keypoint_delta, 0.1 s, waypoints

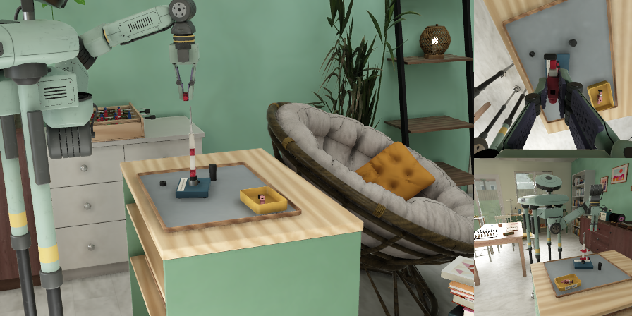R -159 319 1852, 0 100 0, 100 0 -2, 14. Base. Camera 615, -1 27 96, 100 2 0

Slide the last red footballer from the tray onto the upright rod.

R516498444505500500495500500 B500501500
